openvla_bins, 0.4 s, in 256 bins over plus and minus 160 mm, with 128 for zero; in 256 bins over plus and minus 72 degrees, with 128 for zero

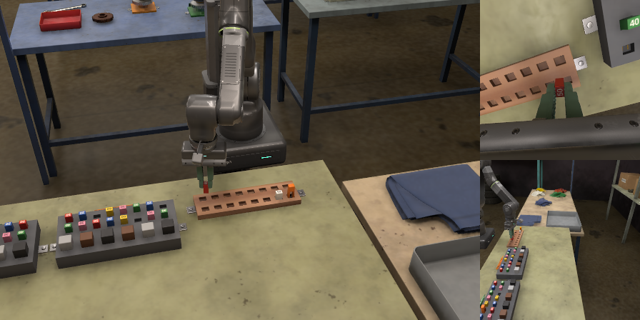R -91 60 1397, 0 79 61, -100 -1 1, 12. Base. Camera 971, 0 -80 -60

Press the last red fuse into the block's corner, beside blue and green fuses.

81 139 115 128 184 170 0 128 128 128
